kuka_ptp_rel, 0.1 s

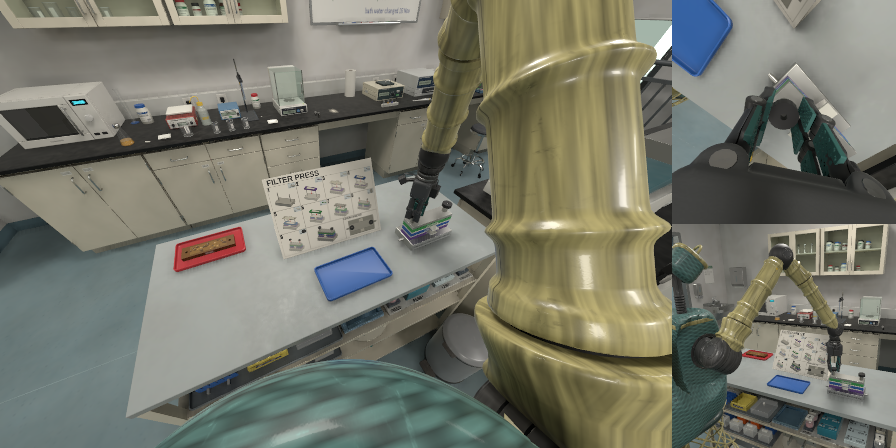R joints 141 4 -24 111 22 -33 101, 657 -447 150, 0 0 -100, 63 -78 0, 33. Torso joints 684. Base. Head -14 44. Camera 129 -21 687, 70 -17 -69, -24 -97 0

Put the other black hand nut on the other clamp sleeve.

PTP_REL {A1 0.83, A2 1.79, A3 1.33, A4 0.07, A5 -4.19, A6 0.71, A7 -4.11}
GRIP(46.0)
